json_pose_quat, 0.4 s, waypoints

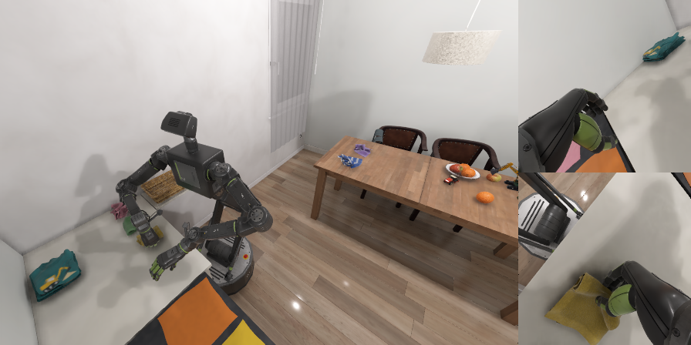R 351 -150 795, -12 -63 -77, 14 75 -64, 7, tips 17 36 124, 21 58 125, 4 58 124, -12 54 122, -27 56 109. L 473 172 930, 37 -20 -91, -81 41 -42, 51, tips 15 -14 125, 21 -80 125, 4 -80 126, -13 -81 122, -28 -82 110. Base. Camera 636 794 1774, -69 -43 -58, -50 86 -4
{"right": {"position": [0.351, -0.150, 0.795], "rotation": [0.033, -0.088, -0.935, 0.341], "gripper": 0.007, "thumb": [0.017, 0.036, 0.124], "index": [0.021, 0.058, 0.125], "middle": [0.004, 0.058, 0.124], "ring": [-0.012, 0.054, 0.122], "little": [-0.027, 0.056, 0.109]}, "left": {"position": [0.473, 0.172, 0.930], "rotation": [0.108, -0.510, 0.833, -0.186], "gripper": 0.051, "thumb": [0.015, -0.014, 0.125], "index": [0.021, -0.080, 0.125], "middle": [0.004, -0.080, 0.126], "ring": [-0.013, -0.081, 0.122], "little": [-0.028, -0.082, 0.110]}, "base": [0.000, 0.000, 0.000]}

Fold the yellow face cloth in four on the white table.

{"right": {"position": [0.352, -0.147, 0.793], "rotation": [0.031, -0.088, -0.935, 0.341], "gripper": 0.000, "thumb": [0.018, 0.056, 0.116], "index": [0.021, 0.049, 0.122], "middle": [0.004, 0.054, 0.122], "ring": [-0.012, 0.055, 0.121]}, "left": {"index": [0.021, -0.079, 0.125], "ring": [-0.013, -0.080, 0.122]}}
